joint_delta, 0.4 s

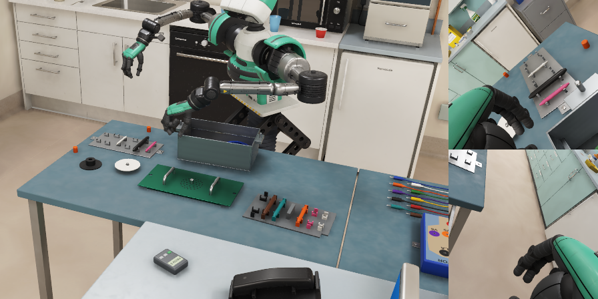R joints 45 97 -38 125 83 -52 20, 448 -330 972, -1 0 -100, 97 26 0, 25, tips 15 27 125, 24 67 126, 6 66 125, -10 40 66, -21 39 60. L joints 115 81 -109 109 107 -46 -25, 507 282 970, 11 -5 -99, -69 72 -11, 19, tips 15 -30 124, 24 -64 125, 6 -64 125, -10 -40 66, -21 -39 59. Torso joints 236. Base. Camera 1170 1825 1750, -43 -78 -45, -89 46 6

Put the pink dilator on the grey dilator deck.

R501501500500502500499501t500500500i500501500m500500500r500500500l500500500 L491361493480451580641499t500500500i500501500m500500500r500500499l500500500 B500500500
